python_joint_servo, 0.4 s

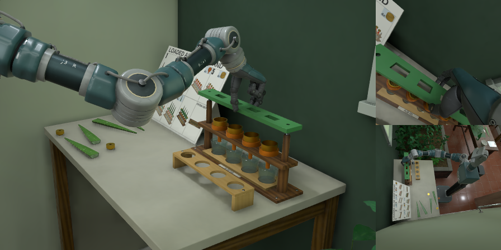R joints 63 29 -45 69 43 -72 20, 731 -174 208, 0 0 -100, 100 9 0, 50, tips 15 13 124, 24 78 125, 6 78 125, -10 43 56, -22 41 51. Torso joints 768. Base. Camera 17 -1155 595, 44 82 -35, 88 -47 1
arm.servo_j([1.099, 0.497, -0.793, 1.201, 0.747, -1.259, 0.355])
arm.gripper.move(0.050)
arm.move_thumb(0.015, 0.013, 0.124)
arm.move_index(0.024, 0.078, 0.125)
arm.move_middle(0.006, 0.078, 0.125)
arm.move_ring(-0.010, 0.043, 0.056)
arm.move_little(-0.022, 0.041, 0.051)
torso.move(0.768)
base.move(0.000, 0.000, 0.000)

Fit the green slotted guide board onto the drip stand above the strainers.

arm.servo_j([1.077, 0.494, -0.795, 1.190, 0.737, -1.230, 0.353])
arm.gripper.move(0.035)
arm.move_thumb(0.017, 0.040, 0.120)
arm.move_index(0.023, 0.064, 0.123)
arm.move_middle(0.006, 0.065, 0.122)
arm.move_little(-0.021, 0.041, 0.051)
